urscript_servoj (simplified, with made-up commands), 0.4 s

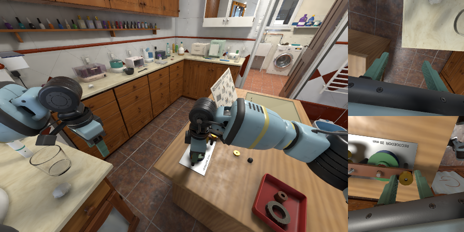R joints 114 17 -85 93 -95 93 -14, 500 -27 82, 0 1 -100, -100 1 0, 36. L joints 113 67 -72 122 94 -101 34, 427 317 151, 1 0 -100, 36 93 0, 69. Torso joints 372. Base. Head 9 37. Camera 212 13 488, 79 12 -60, 15 -99 0
right: servoj([1.9865, 0.2919, -1.4818, 1.6233, -1.6614, 1.6267, -0.2408])
right: rq_move(172)
left: servoj([1.9750, 1.1627, -1.2535, 2.1208, 1.6431, -1.7693, 0.5883])
left: rq_move(95)
set_torso([0.372])
set_base([0.000, 0.000, 0.0000])
set_head([0.1515, 0.6490])

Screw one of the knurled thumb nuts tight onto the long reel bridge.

right: servoj([1.9993, 0.2929, -1.4986, 1.6240, -1.6499, 1.6135, -1.1498])
